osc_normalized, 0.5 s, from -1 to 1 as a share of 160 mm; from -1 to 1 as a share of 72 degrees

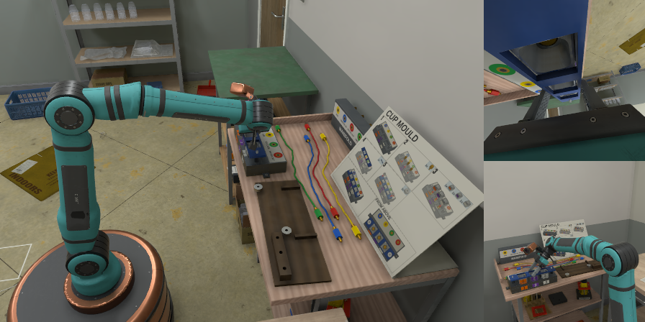R 620 390 953, -19 66 -72, -96 -27 0, 59. Camera 706 -725 1671, -8 79 -61, 99 10 0

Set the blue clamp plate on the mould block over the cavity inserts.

[0.000, 0.001, -0.027, 0.000, 0.000, 0.000, -0.27]
